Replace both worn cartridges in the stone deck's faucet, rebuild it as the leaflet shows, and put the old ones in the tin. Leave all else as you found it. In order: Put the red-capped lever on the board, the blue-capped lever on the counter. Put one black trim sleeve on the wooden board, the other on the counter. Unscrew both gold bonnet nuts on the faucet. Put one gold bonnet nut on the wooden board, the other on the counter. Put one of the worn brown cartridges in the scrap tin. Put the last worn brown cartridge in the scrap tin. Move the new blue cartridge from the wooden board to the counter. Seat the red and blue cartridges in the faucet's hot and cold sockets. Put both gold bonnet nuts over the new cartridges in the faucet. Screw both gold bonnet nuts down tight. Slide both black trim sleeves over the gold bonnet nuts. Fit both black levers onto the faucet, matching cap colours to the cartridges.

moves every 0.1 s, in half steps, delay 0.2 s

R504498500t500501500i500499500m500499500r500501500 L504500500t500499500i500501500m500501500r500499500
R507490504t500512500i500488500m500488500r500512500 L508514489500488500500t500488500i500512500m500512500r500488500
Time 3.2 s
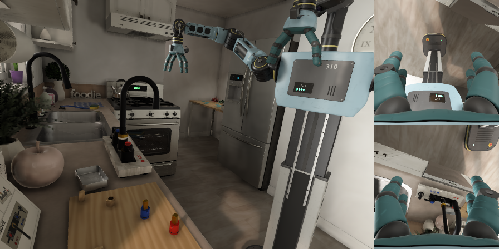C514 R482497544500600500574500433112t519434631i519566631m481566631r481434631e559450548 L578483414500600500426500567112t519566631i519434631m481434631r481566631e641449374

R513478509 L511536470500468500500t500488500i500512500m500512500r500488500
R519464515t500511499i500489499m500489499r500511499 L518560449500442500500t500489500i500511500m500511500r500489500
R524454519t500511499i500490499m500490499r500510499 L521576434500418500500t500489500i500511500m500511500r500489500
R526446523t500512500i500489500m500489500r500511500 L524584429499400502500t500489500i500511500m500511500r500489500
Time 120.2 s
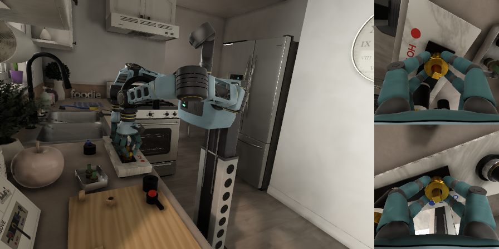C514 R421584490500600500501500600020t519483630i519519630m481520630r481481630e419505563 L445584448500600500424500435016t520515630i519482630m481479631r481520631e504508404

R504498500500636500500 L503498504502634501500
R504496500499636502500e502490492 L505498503502634501500
R504496500499636502500 L505498503499634502500
R505498498500636500500 L505498503499634502500
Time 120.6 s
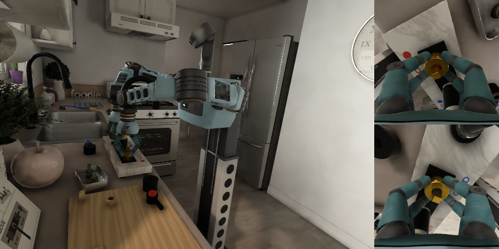C514 R421584490500600500575500566019t520483630i519518630m481519630r481481630e419504563 L444584448500600500401500511016t520515630i519483630m481479631r481520631e504510403

R505498498500636500500e503488490 L505498503500634500500e497504501
R504498497500636500500 L506498501500634500500
R503496499499634502500 L506498501500634500500
R503496499499636502500 L506498501500634500500
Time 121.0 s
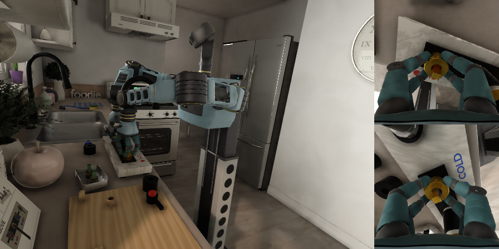C514 R422584491500600500599500489019t520483630i519518630m481519630r481481630e420501562 L444584449500600500440500580016t520515630i519483630m481479631r481520631e504511403

R503498499500636500500e502488492 L507498499500634500500
R503498499500628500500 L507498499500628500500
R503498499500590500500 L507498499500590500500
hold
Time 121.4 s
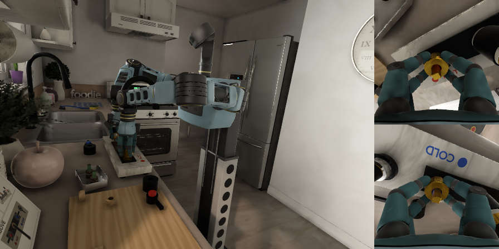C514 R422584491500600500567500426019t520483630i519518630m481519630r481481630e420500562 L444584449500600500508500600016t520515630i519483630m481479631r481520631e504513403

hold
hold
hold
R503496499500498500500t499511496i501479491m501480492r501521491 L506496497500496500500t499484493i500525488
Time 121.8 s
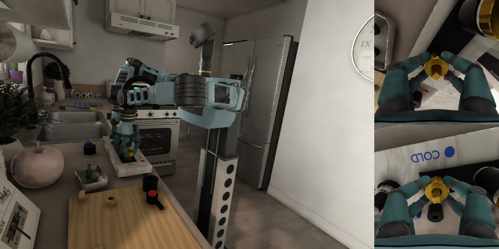C514 R422584491500600500534500406019t520483630i519518630m481519630r481481630e420499561 L444584449500600500546500589016t520515630i519483630m481479631r481520631e504513403

R503496499500492500500t500504499i500493498m500493498r500507498 L506496497500490500500t499490496i500518493m500520492r500480492
R503498499502474501500t500499500i500501500m500501500r500499500 L506496497500474500500t499503500i500503499m500506498r500495498
R503498499502450501500t500497500i500503500m500503500r500497500 L506498497500450500500t499511501i500492501m500495500r500505500
R504498497502418501500t500495500i500504500m500505500r500496500 L507498499500418500500t499512501i500491500m500494500r500506500
R503498499500392500500t499493500i500506500m500506500r500494500 L507498499500390500500t499510501i500491501m500494501r500506501e499494502
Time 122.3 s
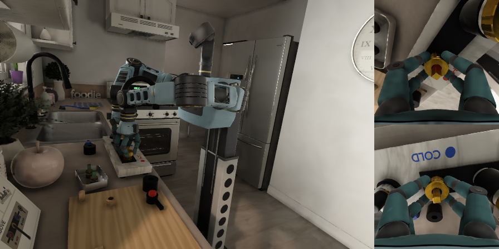C514 R422584491500600500542500409023t520481630i519521631m481521631r481479631e420499561 L444584449500600500538500593020t520517630i519481630m481479631r481522631e504513403

R503498499500376500500t499493501m500505500 L504498500500376500500i500495500m500497500r500504500
R502500501500370500500t499495501i500503500m500502500e498508504 L502500501500370500500t499500500i500499500m500499500r500501500
R502500501500368500500t499499500r500499500 L500498500500370500500t500499500
R504500502500366500500 L502498501499368502500e498488504
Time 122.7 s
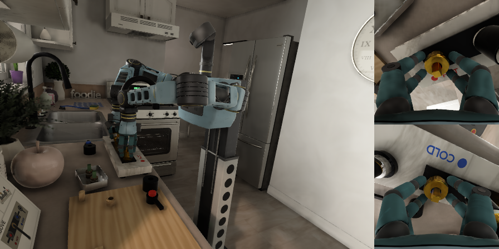C514 R422584490500600500588500453037t519473631i519526631m481527631r481474631e420501562 L445584449500600500474500597040t519529631i519473631m481473631r481527631e504512403

R504498500500366500500t500501500 L502498501499368502500t500499500
R504498500500366500500 L504500502500368500500
R503498499500368500500 L502500501500370500500
R502500501500368500500e499506497 L502498501500370500500
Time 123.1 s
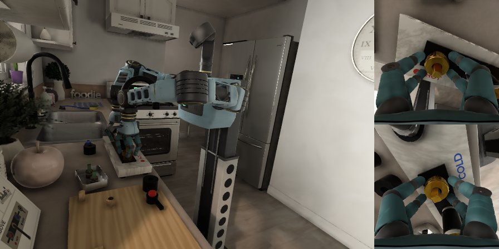C514 R422584490500600500597500522037t518473631i519527631m481527631r481473631e420503562 L445584449500600500418500557038t519527631i519473631m481473631r481527631e504510403

R502500501499368502500 L502498501500370500500e497488505
R502498501499368502500 L503498499500368500500
R502498501500368500500 L503500499500368500500
R502498501500368500500 L502498501500368500500
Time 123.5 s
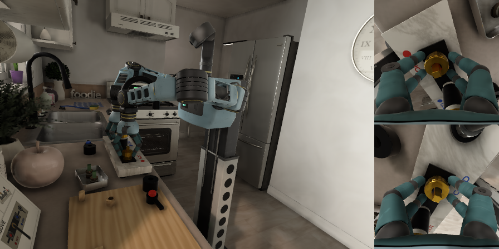C514 R422584490500600500542500591037t519473631i519527631m481527631r481473631e419504563 L445584449500600500404500471037t518527631i519473631m481473631r481527631e504508404

R502500501500368500500 L502500501500370500500
R503498499500366500500e498506499 L502500501500370500500e496486507
R503498499500366500500 L503500499500370500500
R503498499500368500500 L503498499500368500500
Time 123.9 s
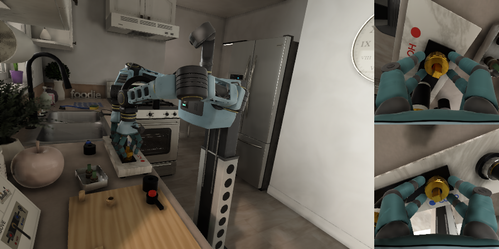C514 R422584490500600500463500593037t519473631i519527631m481527631r481473631e419506563 L445584449500600500454500411037t518527631i519473631m481473631r481527631e503507405

R504500502500368500500 L504498500500368500500
R502500501500376500500e499504502 L502498501500376500500
R502500501500412500500 L502498501500414500500
L502500501502456501500
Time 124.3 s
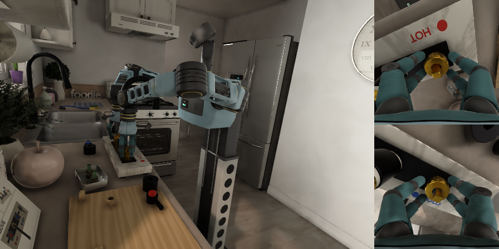C514 R422584490500600500407500537037t519473631i519527631m481527631r481473631e419507564 L445584449500600499533499405037t518527631i519473631m481473631r481527631e503504406

R503498499500486500500
hold
hold
R502498501500502500500t500505500i500495500m500495500r500504500 L503498499500504500500t500495500i500505500m500505500r500495500
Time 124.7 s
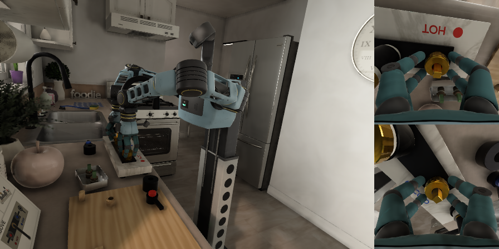C514 R422584490500600500400500509037t519473631i519527631m481527631r481473631e419507564 L445584449500600500558500419037t518527631i519473631m481473631r481527631e503504406

R502500501500504500500
R502500501500508500500t500505500m500495500r500504500 L502498501500508500500t500495500i500505500m500505500r500495500
R504500502500512500500t500505500i500495500m500495500r500504500 L502500501500512500500t500495500i500505500m500505500r500495500
R504498502499522502500t500505500m500501500r500504500 L504500502500524500500t500499500m500505500r500495500
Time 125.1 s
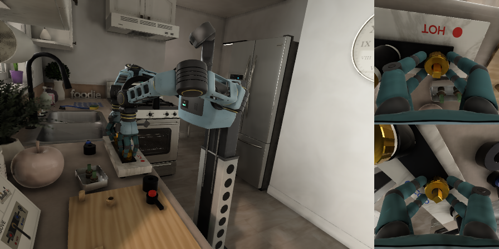C514 R422584490501600500401500510029t519478631i519523631m481523631r481476631e419507564 L445584449500600500557500418029t518523631i519477631m481477631r481523631e503504406

R502498501499538502500t499500500i500501500m500501500r500504500 L504500500500538500500i500499500m500502500r500501500
R502498501500566500500t500506498i500490497m500488497r500509498 L503500499500564500500t500492498i500511497m500510497r500489497
R502498501500592500500t500512495i500481493m500479493r500517494 L502500501500590500500t500486495i500520493m500518493r500480493
R502498501500614500500t500515494i500477491m500477491r500521491e501492494 L502498501499614502500t500484494i500524490m500523490r500476490
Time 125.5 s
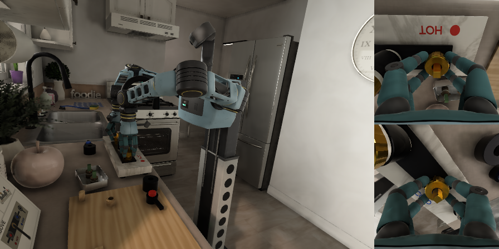C514 R422584490500600500403500522025t518480631i519522631m481523631r481478631e419507564 L445584449500600500546500411027t518521631i519478631m481479631r481522632e503504406

R504498500500626500500t500516494i500476490m500477490r500523490 L504498502499626502500t500484493i500525489m500525489r500476489
R504498500500634500500t500517493i500475488m500475489r500525489 L504498500499632502500t499482492i500527487m500526487r500474487e498508499
R504498500500636500500t500517493i500473487m500474488r500526488 L504498500500634500500t499483493r500474488
R504498500499636502500r500525488e502490492 L504498500500634500500
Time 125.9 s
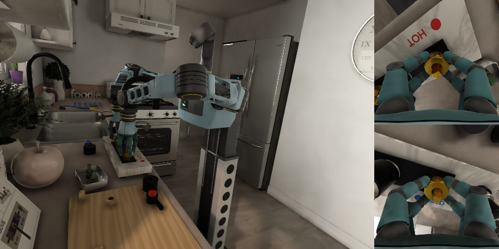C514 R422584490500600500443500582021t519482630i519519631m481520631r481481630e419506563 L445584449500600500475500403021t519518630i519481631m481482630r481519630e504507405

R504498500499636502500m500474488 L503498499500634500500m500526488
R504498500500636500500 L503498499499634502500
R503498499500636500500 L503498499499634502500
R503498499500636500500e501490494 L503498499499634502500
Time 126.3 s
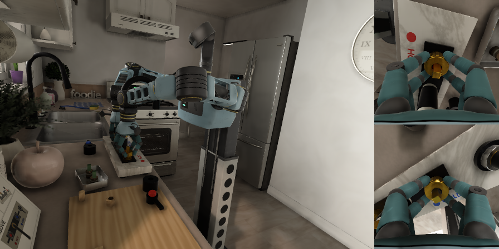C514 R422584490500600500512500599020t520482630i519519630m481519630r481481630e419505563 L445584449500600500418500443021t519518630i519481630m481482630r481518630e504508404

R503498499500636500500 L503498499500634500500
R503498499500636500500 L503498499500634500500
R503498499500636500500 L503498499500634500500e501506498
R504498500500636500500e503488490 L503498499500634500500
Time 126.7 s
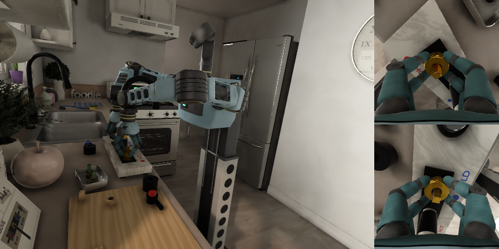C514 R422584490500600500587500549020t520482630i519519630m481519630r481481630e419503562 L445584449500600500405500532021t519518630i519481630m481482630r481518630e504511404

R504498500500636500500 L502498501500634500500
R503498499500636500500 L502498501502634501500
R503498499500636500500 L503498499502634501500
R503498499500636500500e503488490 L503498499502634501500
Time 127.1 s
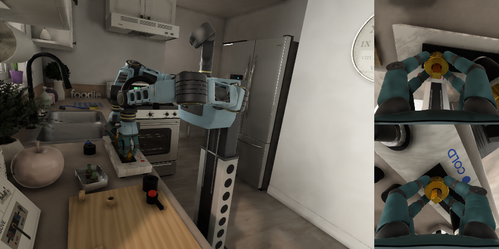C514 R422584490500600500598500479020t520482630i519519630m481519630r481481630e420502562 L445584449501600500449501586020t519518630i519481630m481482630r481518630e504512404

R503498499500628500500 L502498501500626500500
R503498499500590500500 L502498501500588500500
L502498501500546500500
hold
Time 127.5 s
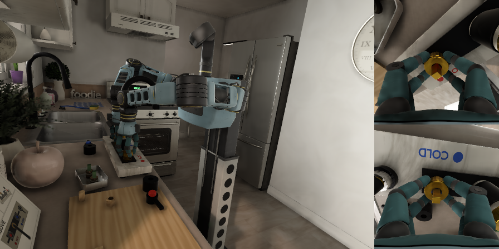C514 R422584490500600500544500410020t520482630i519519630m481519630r481481630e420499561 L445584449501600500535500594020t519518630i519481630m481482630r481518630e504514403

hold
hold
R503496499500496500500t499513495i501480491m501481492r501519492 L502496501502496501500t499488495i501521491m501520491r501480491
R503496499500490500500t500504499i500493498m500493498r500507498 L502496501502490501500t500496499i500507498m500507498r500493498
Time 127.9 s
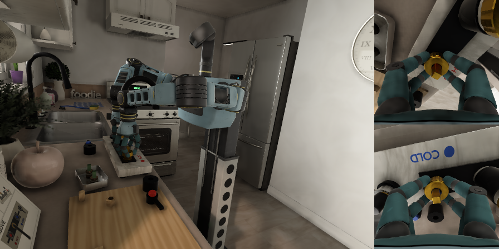C514 R422584490500600500533500406020t520482630i519519630m481518630r481481630e420499561 L445584449501600500546500589020t519518630i519481630m481482630r481518630e504514403

R503498499500472500500t500499500i500501500m500501500r500499500 L502498501502472501500t500501500i500499500m500499500r500501500
R504498500499452502500t500497500i500503500m500503500r500497500 L502498501500450500500t500503500i500497500m500497500r500503500e499494502
R504498500499420502500t500496500i500505500m500505500r500496500 L502498501500418500500t500504500i500495500m500495500r500504500
R502498501500394500500t499494500i500506500m500507500r500495500 L502498501500392500500t499506500i500494500m500494500r500506500
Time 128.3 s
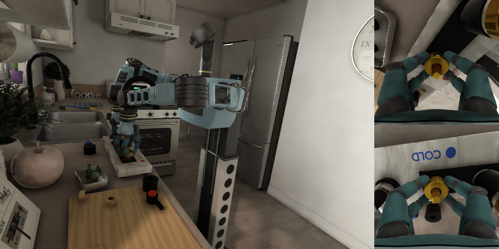C514 R422584490501600500542500409024t520480630i519520631m481520631r481479631e420500561 L445584449500600500537499593024t520520631i519479631m481480631r481520631e504514403

R502500501502378501500t499493500m500507500r500495500 L504498500500376500500i500494500m500494500r500506500
R502500501502374501500m500503500r500498500e496508498 L504500500500370500500i500497500m500497500r500504500e500490504
R503498499502374501500t499499500 L503500499500370500500r500501500
R503498499500372500500 L503498499500370500500i500501500
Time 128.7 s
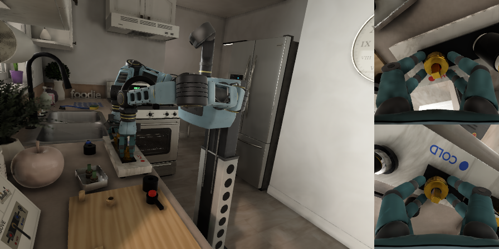C514 R422584490500600500588500452037t519473630i519526631m481527631r481473631e420501562 L445584449500600501474500597037t519526631i519473631m481473631r481527631e504513403

R502498501500372500500 L503498499500368500500
R502500501500372500500e498506504 L502498501500368500500
R502500501500372500500 L502500501500368500500
R504500500500372500500 L504500502500370500500
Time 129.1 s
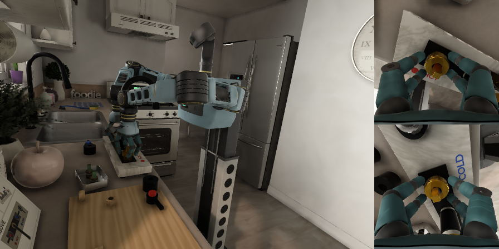C514 R422584490500600500596500528038t518473630i519527631m481527631r481473631e419503562 L445584449500600501413499548037t519526631i519473631m481473631r481527631e504511403

R504498500500374500500 L504498500500370500500e497486505
R502498501499374502500 L504498500500370500500
R502498501499372502500 L502498501500368500500
R502500501500372500500e499504497 L502498501500368500500
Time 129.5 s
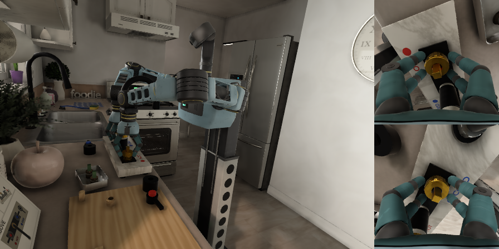C514 R422584490500600500541500591038t518473630i519527631m481527631r481473631e419505563 L445584449499600500408500462037t519526631i519473631m481473631r481527631e504509404

R502498501500372500500 L502500501501368498500
R502498501500372500500 L503500499501370498500
R503498499500372500500 L503500499500370500500
R503500499500372500500 L503498499500370500500e495484509
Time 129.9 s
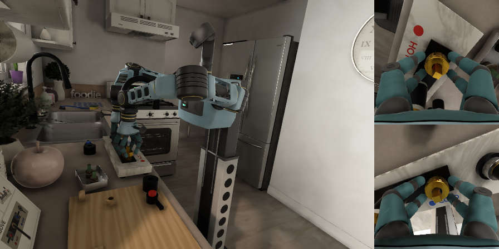C514 R422584490500600500464500593038t518473630i519527631m481527631r481473631e419506563 L445584449500600500464500407037t519526631i519473631m481473631r481527631e504507405

R502500501500374500500 L503498499500368500500
R502498501500380500500e499502502 L503498499500376500500
R502498501500416500500 L502498501500414500500
L504500502500456500500
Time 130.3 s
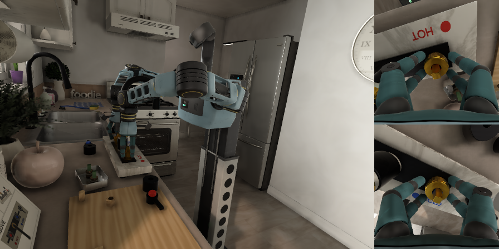C514 R422584490500600500409500542038t518473630i519527631m481527631r481473631e419507564 L445584449500600500541500409037t519526631i519473631m481473631r481527631e503504406

hold
R503500499500498500500
hold
hold
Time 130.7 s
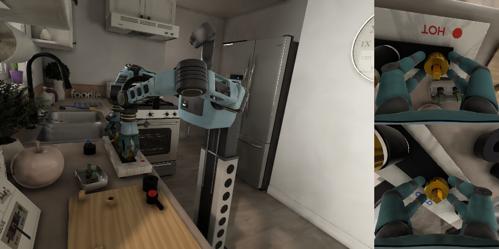C514 R422584490501600500403500524038t518473630i519527631m481527631r481473631e419507563 L445584449500600500558500418037t519526631i519473631m481473631r481527631e503504406

R502498501499502502500t500504500i500496500m500496500r500504500 L503498499500502500500t500496500i500504500m500504500r500495500
R504498502499504502500 L503498499500504500500
R504498502500508500500t500504500i500496500m500496500r500504500 L503498499500508500500t500496500i500504500m500504500
R503498499500512500500t500504500i500496500m500496500r500504500 L502498501500512500500t500496500i500504500m500504500r500496500
R503498499500522500500i500496500m500496500r500504500 L502500501500522500500i500504500m500499500r500496500
R503500499500538500500t500504500i500499500m500501500r500504500 L503500499500538500500t500496500i500504500m500499500r500496500
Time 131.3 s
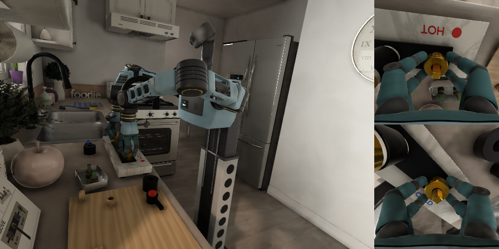C514 R422584490500600500403500526030t518477630i519523631m481524631r481477631e419507564 L445584449500600500556500417029t519523630i519477631m481476631r481523631e503504406

R502500501500566500500t500503500i500495499m500494499r500505499 L503500499500566500500i500505499m500506499r500494499
R502500501500590500500t500509497i500484495m500482494r500515495e501494494 L503500499500592500500t500491497i500516494m500518495r500484494
R502500501500608500500t500515494i500475489m500472489r500523490 L502500501500612500500t500488495i500523491m500524492r500478491
R504498500500616500500t500517493i500473488m500471487r500526488 L502500501500622500500t500487494i500524489m500524490r500476489
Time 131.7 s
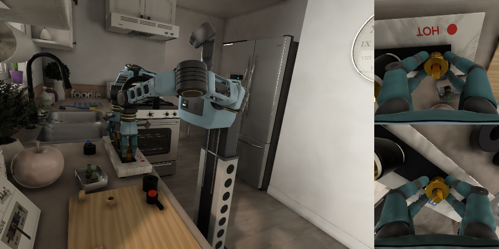C514 R422584490500600500411500546026t518480631i519522631m481524631r481480631e419507563 L445584449500600500537500407025t519519631i519479631m481476631r481520631e503504406

R504498500500620500500r500526487 L504498500502626501500t499486494i500525488m500526489r500474488
R504498500500620500500r500526488 L504498500500628500500t499485494i500526488r500473487
R504498500499620502500t499514494e502488492 L504498500500628500500m500525489
R504498500499620502500 L504498502500628500500
